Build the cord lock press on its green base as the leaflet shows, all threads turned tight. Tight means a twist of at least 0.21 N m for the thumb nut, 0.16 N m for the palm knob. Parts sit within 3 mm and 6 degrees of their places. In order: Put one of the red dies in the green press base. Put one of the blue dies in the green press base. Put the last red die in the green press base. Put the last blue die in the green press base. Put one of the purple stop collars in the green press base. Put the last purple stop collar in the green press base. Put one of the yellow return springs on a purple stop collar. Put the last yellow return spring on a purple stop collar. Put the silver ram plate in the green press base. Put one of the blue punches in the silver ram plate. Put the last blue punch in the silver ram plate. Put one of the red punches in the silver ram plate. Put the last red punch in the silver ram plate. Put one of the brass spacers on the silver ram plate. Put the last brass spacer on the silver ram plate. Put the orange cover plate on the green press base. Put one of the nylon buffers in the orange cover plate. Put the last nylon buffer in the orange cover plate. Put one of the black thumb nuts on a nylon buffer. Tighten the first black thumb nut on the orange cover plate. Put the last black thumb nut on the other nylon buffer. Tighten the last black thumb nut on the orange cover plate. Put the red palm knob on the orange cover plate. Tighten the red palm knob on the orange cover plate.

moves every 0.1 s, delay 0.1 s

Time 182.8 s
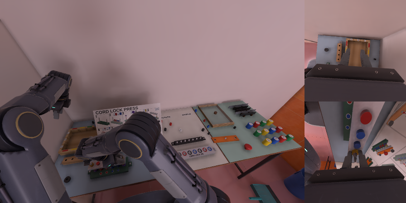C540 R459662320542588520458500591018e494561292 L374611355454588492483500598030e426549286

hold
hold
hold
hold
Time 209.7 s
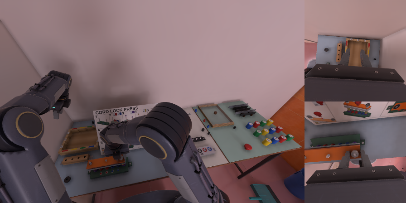C540 R459658319501600500598499517032e508548286 L374611355454588492483500598030e426549286

R511463513501499501500 L511485476
R521462523 L514490469
R533473530502498500500 L513500470
R543488532503496500500 L510507475
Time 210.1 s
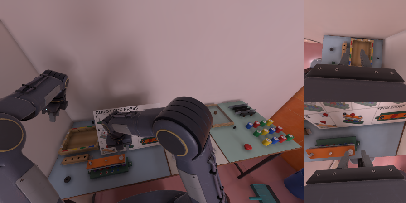C540 R464644326500600501598500519036e516544286 L378606345453588492483500599030e426544277

R548500531504494501500e526494506 L507511483
R551506530504494501500 L505509489
R552509529504494501500 L504505494
R552509530504494501500 L502501497
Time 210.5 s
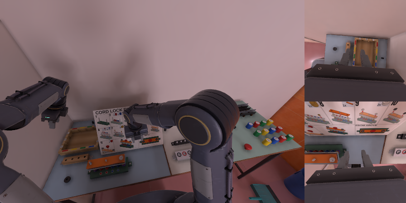C540 R484644339498600506597500526036e528541288 L380611339453588492483500599030e426541269

R551508529505494501500
R550509528505494501500
R550509528505494501500
R550509529504494501500
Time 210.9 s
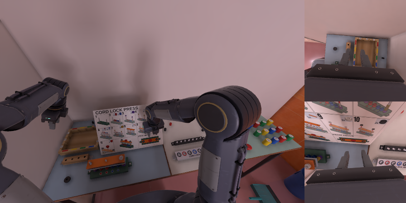C540 R505648351496599512594500535036e539541292 L380611339453588492483500598030e426541269

R549508528504494502500
R550508529505494502500
R551508529505494502500
R550509529504494502500
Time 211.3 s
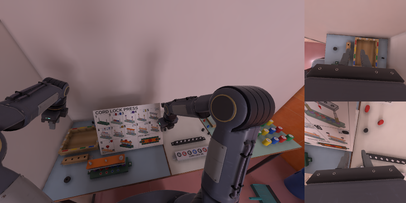C540 R525652363492598517590500543036e550542297 L380611339453588492483500598030e426541269

R546509531504494502500
R540510536505493502500
R522510544505493502500
R501510551505493503500
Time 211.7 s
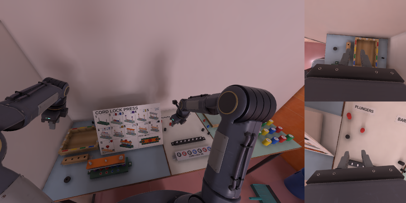C540 R543656377487597522586500551036e560547304 L380611339453588492483500598030e426541269

R484509553504493503500
R478509553504494502500
R475509554504494502500
R474509553505494503500
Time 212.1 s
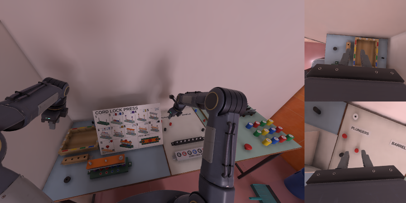C540 R537660399481595526581500559036e560558319 L380611338453588492483500599030e426541269

R474513551504495503500
R473517546503496502500
R474521538502497501500
R477522529
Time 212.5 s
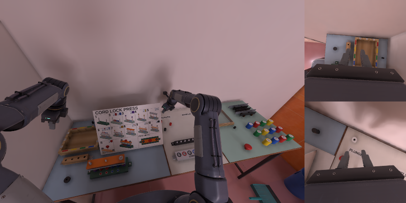C540 R527667420476593528577500564036e554574333 L380611338453588492483500599030e426541268

R482519520
R487513512
R494505505
R498501501
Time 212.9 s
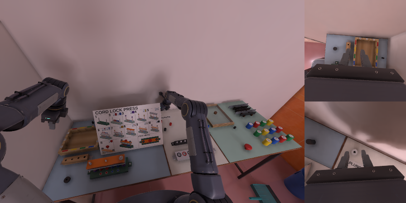C540 R521674427476593528576500565036e549588340 L380611338453588492483500599030e426541268

hold
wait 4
R500499498
hold
hold
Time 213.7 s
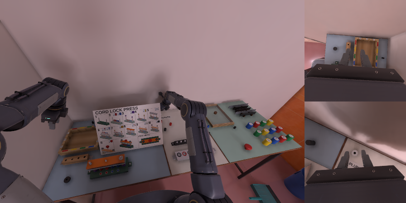C540 R520674428476593528576500565036e548588340 L380611338453588492483500598030e426541268

hold
R499507499
R498515499
R498519499
R499516500
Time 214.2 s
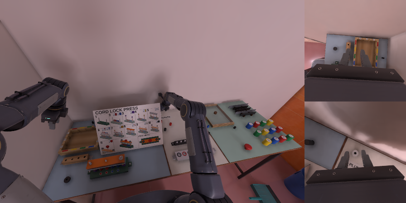C540 R520677427476593528576500565036e548590341 L380611338453588492483500598030e426541268

R500512499
R500507499
R500503498
hold
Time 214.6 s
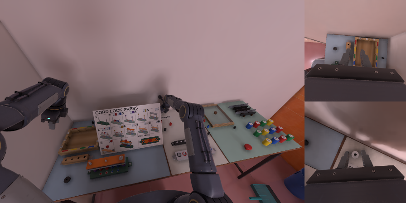C540 R520683428476593528576500565036e547593342 L380611338453588492483500598030e426541268

R500499499
R500499499500500500464
hold
hold
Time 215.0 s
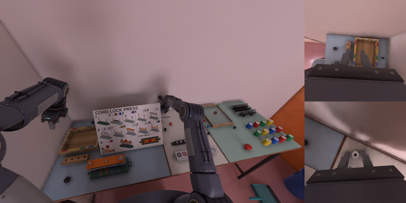C540 R520683427476593528576500565033e547593342 L380611338453588492483500598030e426541268

hold
hold
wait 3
R500487499
R501473499
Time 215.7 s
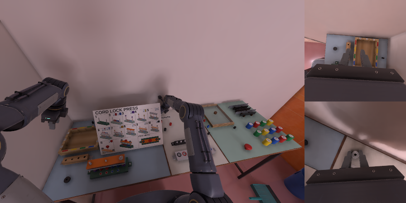C540 R520683427476593528576500565021e547593342 L380611338453588492483500598030e426541268

R503458495
R507451488
R512451477e509456478
R517455466e514451471
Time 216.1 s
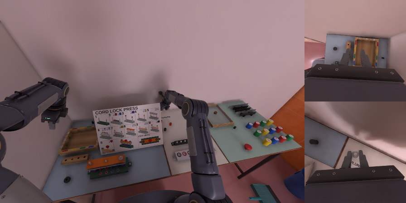C540 R521669426476593529576500565021e549583338 L380611338453588492483500598030e426541268

R522468458e519455468
R524475453e522458465
R525484449e522463464
R524489447
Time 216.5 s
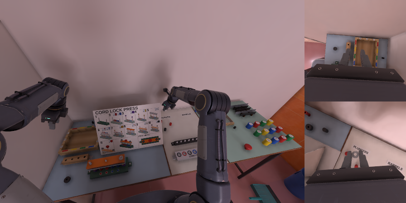C540 R529654410476593529576499565021e556563324 L380611338453588492483500598030e426541269

R519491445
R510491444
R495490444
R482490447
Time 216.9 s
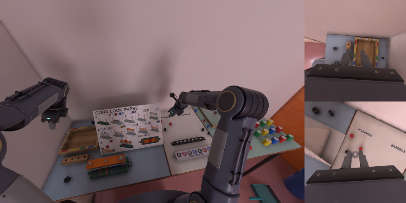C540 R536650388476593529576500565021e564550308 L380611338453588492483500598030e426541269

R469490452
R461491459
R454492465
R451492470
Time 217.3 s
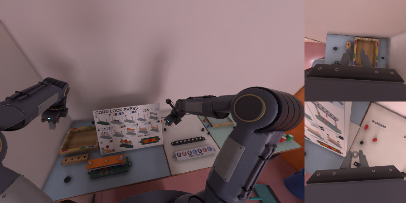C540 R525646368476593529576500565021e562543295 L380611339453588492483500598030e426541269

R449493473
R448493474
R448493474
R448492474
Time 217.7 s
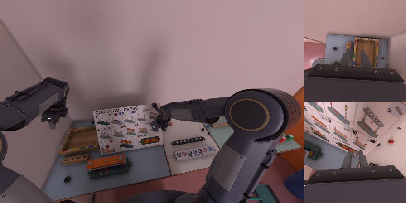C540 R504643357476593529576500565021e554540291 L380611339453588492483500598030e426541269

R448492475
R448492475
R448492474
R448493474
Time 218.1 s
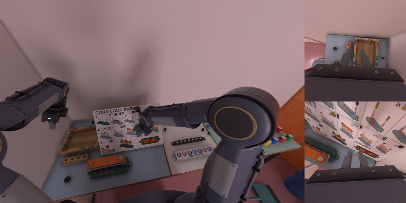C540 R482640347476593528576500565021e543539288 L380611339453588492483500598030e426541269

R448493474
R448493474e465504487
R449493474e465505486
R449494474e466507488
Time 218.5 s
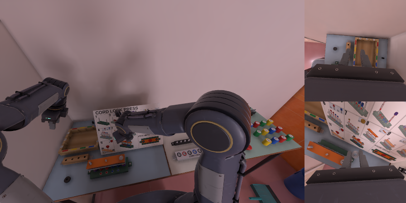C540 R461637336476593528576500565021e529539284 L380611339453588492483500598030e426541269

R448496473
R449499473
R451503472
R454508472501500501500
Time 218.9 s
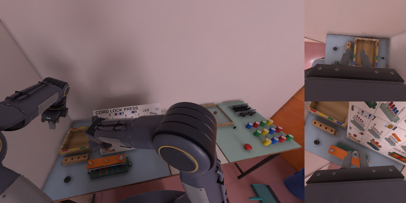C540 R439636326476593528576500565021e514543279 L380611339453588492483500598030e426541269

R461514474
R470517478
R480516484
R489513489
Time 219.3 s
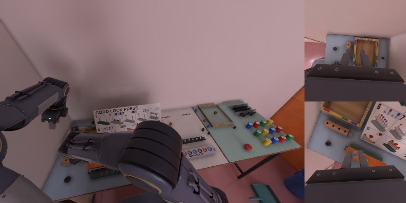C540 R422641315476593529576499565021e501550274 L380611339454588492483500598030e426541269

R496507494
hold
hold
hold
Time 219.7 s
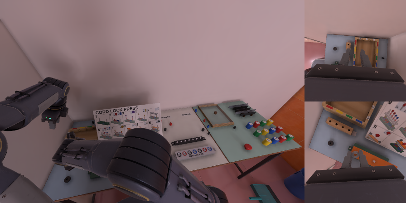C540 R419645313476593529576500565021e497552273 L380611339453588492483500598030e426541269

hold
hold
R502500500
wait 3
R501506499
R501513499
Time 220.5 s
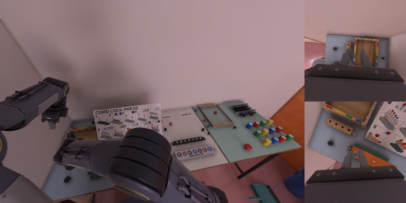C540 R419645313476593529576500565021e497552273 L380611339454588492483500598030e426541269

R501516499
R501514499
R501510499
R501508499
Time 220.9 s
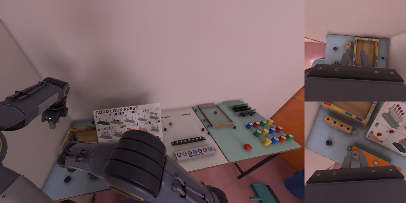C540 R419651313476593529576500565021e495554273 L380611339454588492483500598030e426541269

R501504499
hold
hold
R502504499
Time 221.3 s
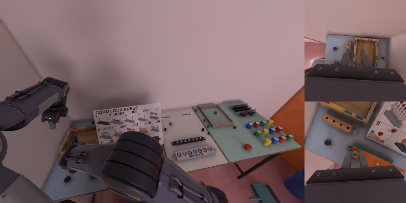C540 R419653313475593529576500565021e494555273 L380611339454588492483500598030e426541269

R502508499
R502510499
R502507499
R502504499
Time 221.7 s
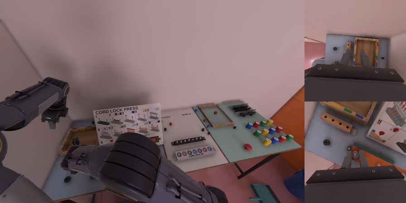C540 R419656313475592529576500565021e493556273 L380611339454588492483500598030e426541269

hold
hold
hold
R502499499500500500511
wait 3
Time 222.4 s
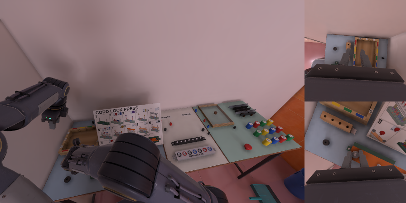C540 R419657313475592529576500565021e492556273 L380611339454588492483500598030e426541269

hold
hold
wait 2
R501488499 L502504494500503498514
R505478501 L502511487501507495500
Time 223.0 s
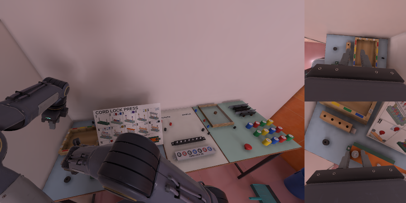C540 R419657313475593529576500565032e492556273 L380611339454588492483500598030e426541269

R519474508500500500500 L502523479501512492500
R536480516 L503534475501515491500
R547485522 L504543472500517490500
R550489524 L505545471500517489500
